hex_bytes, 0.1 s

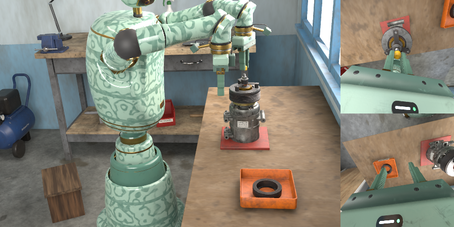R 131 479 1280, -2 100 -1, 11 1 99, 60. L 246 485 1521, 0 100 -1, -55 0 -84, 18. Base. Camera 797, -3 40 92, 100 7 0

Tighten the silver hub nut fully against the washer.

8008008008008008007467FE7FC7FB800800800EC6800800800
